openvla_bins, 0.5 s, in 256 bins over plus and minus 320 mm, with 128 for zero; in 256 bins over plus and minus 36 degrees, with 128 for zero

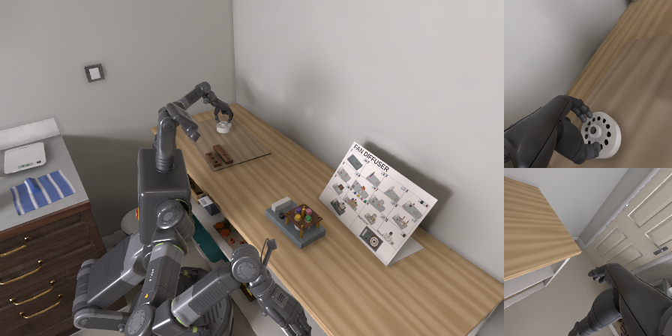R 86 402 887, 1 81 59, 87 28 -40, 96, tips 15 -12 123, 21 106 124, 4 106 125, -13 107 122, -28 104 102. L -168 -281 2017, 1 81 59, -100 5 -5, 46, tips 15 -16 124, 24 -77 125, 6 -77 125, -10 -40 66, -21 -39 60. Base. Camera 1033, -1 -81 -59

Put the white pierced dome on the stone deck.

128 128 128 128 128 128 255 128 128 128 128 128 128 128 128 128 128 128 128 128 128 128 128 133 131 128 128 128 80 128 126 128 128 130 128 128 131 128 128 128 128 128 128 128 128 128 128
